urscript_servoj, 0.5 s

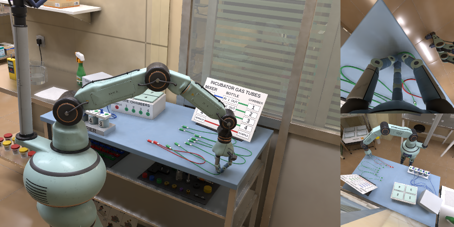R joints 58 60 64 5 54 -172, 332 -549 17, 0 0 -100, -36 93 1, 0, tips 0 -5 147, 5 4 148, -6 4 148. Torso joints 314. Base. Camera -963 -968 897, 80 43 -42, 49 -87 5
servoj([1.0102, 1.0403, 1.1249, 0.0858, 0.9404, -3.0031])
rq_move(255)
set_thumb([0.000, -0.005, 0.147])
set_index([0.005, 0.004, 0.148])
set_middle([-0.006, 0.004, 0.148])
set_torso([0.314])
set_base([0.000, 0.000, 0.0000])

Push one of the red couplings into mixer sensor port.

servoj([1.0094, 1.0318, 1.1312, 0.0852, 0.9402, -3.0023])
rq_move(208)
set_thumb([0.000, -0.021, 0.147])
set_index([0.021, 0.012, 0.146])
set_middle([-0.016, 0.009, 0.146])
set_base([0.000, 0.000, -0.0001])
